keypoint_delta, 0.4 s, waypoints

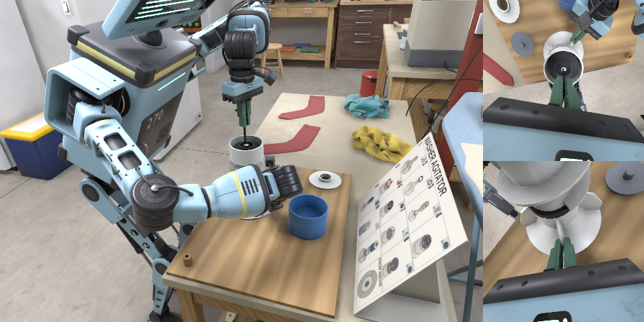R 24 623 796, -29 75 60, 90 0 43, 5. L -11 390 869, 0 100 0, -71 0 -71, 6. Camera 1443, -3 51 86, 100 5 0

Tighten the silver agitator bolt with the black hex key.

R500500500504500502495500498 L499500498520499499480499503
